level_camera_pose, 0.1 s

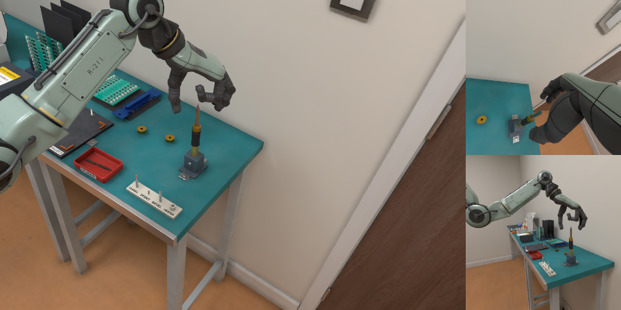R -17 492 673, 1 100 0, 94 0 35, 74, tips 19 10 149, 31 102 150, 8 102 150, -13 49 80. Camera 702, 9 69 72, 99 -13 0
R496623418501600500594500535074t500500500i500500500m500500500r500500500

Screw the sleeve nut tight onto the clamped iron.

R496616418500600500588500548080t500497500i500503500m500503500
